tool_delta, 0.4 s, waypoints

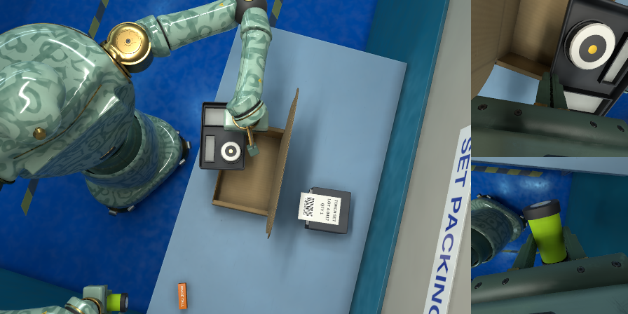R -362 1162 -183, 0 100 -1, 2 -1 -100, 43. L 16 1096 282, 0 100 0, -100 0 3, 2. Base. Camera 1241, -1 98 19, 100 1 0

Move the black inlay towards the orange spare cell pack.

R500500500500500500495 L645518510500500466498 B500500500
